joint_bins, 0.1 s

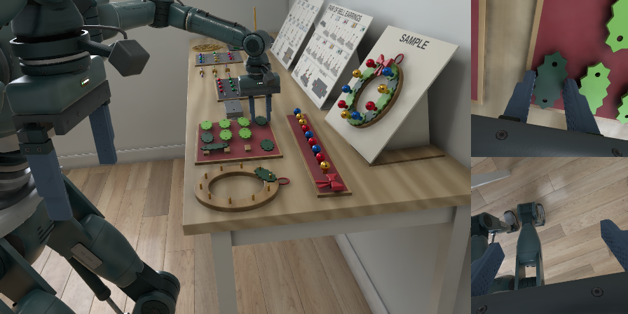R joints 114 79 -87 136 -67 105 -120, 281 -289 1044, 0 0 -100, 0 -100 0, 110. L joints 90 76 -107 94 88 -72 -62, 420 459 829, 0 0 -100, -99 -17 0, 33. Torso joints 360. Base. Camera 503 -670 1253, -13 89 -43, 99 11 -7

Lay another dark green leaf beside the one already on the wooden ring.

128 128 128 128 128 128 128 255 130 129 130 130 128 124 127 57 128 128 128 128
